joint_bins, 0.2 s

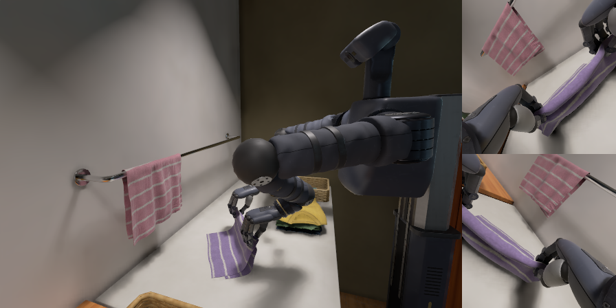R joints 76 41 -113 120 2 -55 92, 499 -62 83, 29 12 -95, 86 41 31, 0, tips 15 44 122, 21 57 125, 4 56 125, -12 52 121, -27 55 109. L joints 86 25 -130 132 17 -103 132, 421 125 88, 29 12 -95, -94 -16 -30, 0, tips 16 -40 125, 20 -54 126, 4 -49 125, -12 -45 121, -27 -48 109. Torso joints 707. Base. Camera 322 804 492, 22 -96 -18, -98 -22 -3

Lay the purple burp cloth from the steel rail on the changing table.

116 133 125 132 108 124 134 0 128 128 128 128 128 128 128 128 128 128 128 128 128 128 128 114 118 124 125 119 115 136 0 128 128 128 128 128 128 128 128 128 128 128 128 128 128 128 128 128 128 128
